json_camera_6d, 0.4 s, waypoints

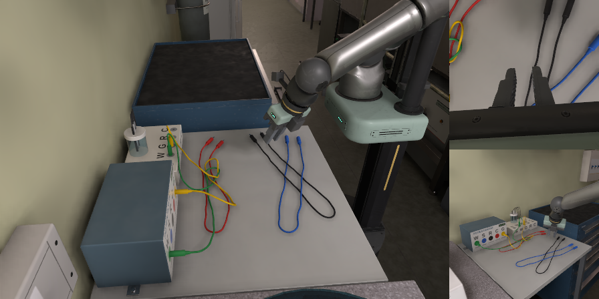R 129 -34 915, -31 59 74, 79 -27 55, 20. Camera 587, -3 -82 -57
{"arm": {"position": [0.129, -0.034, 0.915], "rotation": [-0.530, -0.756, 0.384, 0.789, -0.274, 0.550], "gripper": 0.020}}

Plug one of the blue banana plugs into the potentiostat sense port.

{"arm": {"position": [0.220, -0.060, 0.980], "rotation": [-0.183, -0.863, 0.472, 0.979, -0.115, 0.169], "gripper": 0.020}}
